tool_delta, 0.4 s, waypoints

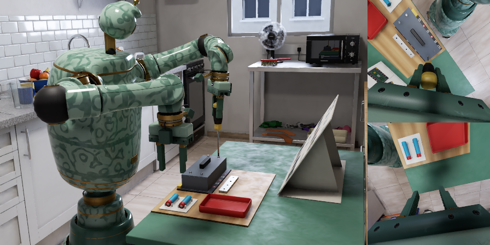R -43 391 1094, 0 100 1, 92 0 -38, 50. L 110 340 1502, -7 100 -3, -28 1 96, 29. Base. Camera 568, -1 24 97, 100 3 0

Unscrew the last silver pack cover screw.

R500500500 L497499500507501398490 B500500500
